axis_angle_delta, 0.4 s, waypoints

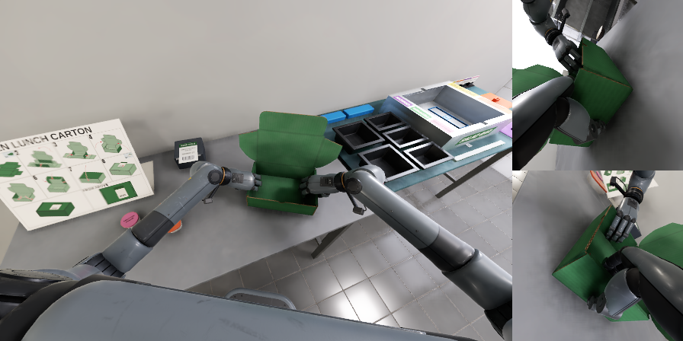R 509 -149 834, 26 4 -96, 6 100 6, 22, tips 16 29 122, 25 68 124, 6 68 123, -14 68 120. L 520 86 820, 45 -20 -87, 4 98 -20, 4, tips 16 -38 122, 24 -57 124, 6 -59 124, -14 -62 121. Base. Head 8 52. Camera 118 8 1447, 61 9 -79, 14 -99 0

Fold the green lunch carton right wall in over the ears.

right position: 0.1 -0.6 -0.7; rotation: -0.75 -0.18 0.64 1.3; gripper: 0.5; thumb: 0.3 1.8 -0.5; index: -0.1 -1.1 -0.3; middle: 0.0 -0.3 -0.1; ring: 0.0 -0.2 0.0
left position: -0.2 0.4 -2.5; rotation: 0.28 -0.93 -0.23 1.9; gripper: 0.0; thumb: 0.4 -2.2 -0.9; index: -0.1 1.3 -0.5; middle: 0.0 0.5 -0.2; ring: 0.0 0.2 -0.1
base: 0.0 0.0 0.0
